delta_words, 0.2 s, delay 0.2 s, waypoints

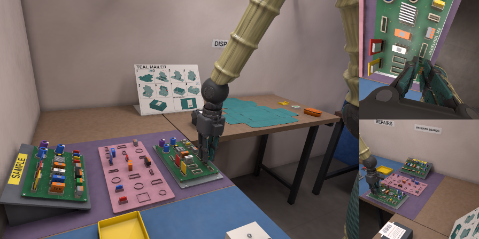R 120 394 681, -1 100 0, 91 1 42, 14. Base. Camera 448, 2 37 93, 100 -6 0

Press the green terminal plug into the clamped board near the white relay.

R down 1 close 14
